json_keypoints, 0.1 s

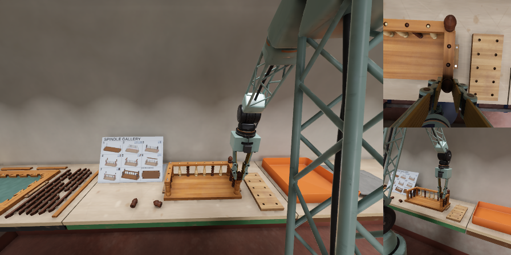R 504 -268 1003, 0 0 -100, -42 -91 0, 27. Base. Head -21 20. Camera 67 176 1482, 88 -34 -34, -36 -93 0
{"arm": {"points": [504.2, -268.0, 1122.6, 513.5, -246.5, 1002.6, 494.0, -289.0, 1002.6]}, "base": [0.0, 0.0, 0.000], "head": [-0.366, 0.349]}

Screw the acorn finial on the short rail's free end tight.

{"arm": {"points": [505.0, -268.5, 1123.6, 512.0, -261.0, 1003.6, 497.4, -275.4, 1003.6]}}
